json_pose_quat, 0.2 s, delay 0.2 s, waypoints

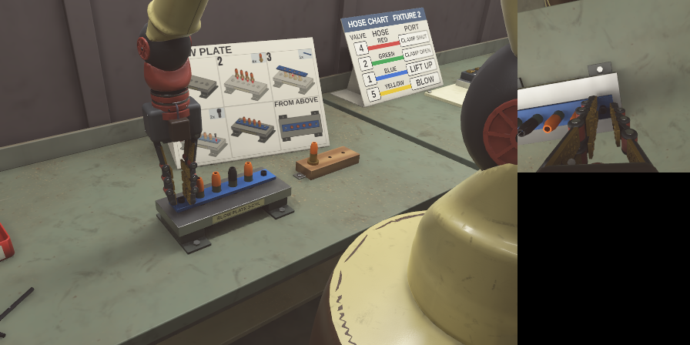R 573 -110 950, 0 -1 -100, 46 89 -1, 20. Base. Camera 34 384 1392, 51 -71 -49, -81 -58 0
{"arm": {"position": [0.573, -0.110, 0.950], "rotation": [0.002, 0.239, 0.971, -0.003], "gripper": 0.020}, "base": [0.000, 0.000, 0.000]}

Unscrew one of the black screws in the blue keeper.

{"arm": {"position": [0.576, -0.107, 0.960], "rotation": [0.002, 0.538, 0.843, -0.003]}, "base": [0.001, -0.001, 0.000]}
